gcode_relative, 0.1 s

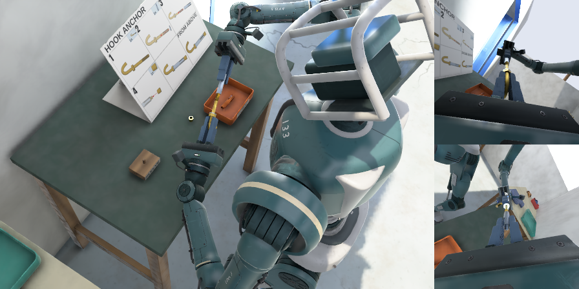R 391 -163 1029, -29 91 -28, 30 37 88, 13. L 351 -42 988, 29 -91 28, -91 -17 38, 9. Base. Camera 7 586 2043, 24 -46 -85, -84 -53 6

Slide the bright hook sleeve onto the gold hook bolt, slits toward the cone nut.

T1 G91 G1 X-3.6 Y9.9 Z-3.0 A0.0 B0.0 C0.0 S0.0
T2 G91 G1 X0.0 Y0.0 Z0.0 A0.0 B0.0 C0.0 S0.3
